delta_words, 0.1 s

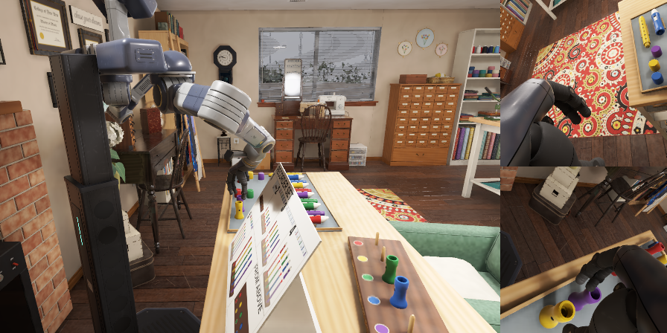R -46 397 998, 0 100 0, -57 0 82, 48, tips 15 15 124, 24 78 126, 6 78 126, -10 41 66, -21 39 60. L -292 165 1486, 0 100 0, -91 0 -42, 49, tips 15 -15 124, 24 -79 125, 6 -79 125, -10 -40 66, -22 -39 59. Base. Camera 496, 0 29 96, 100 1 0

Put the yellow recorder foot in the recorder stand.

R down 4 near 1 tipaway 0 close 2t500502500i500498500m500498500r500500500l500500500 L right 0 open 1t500500500i500500500m501500500r500500500l500500500 B500500500
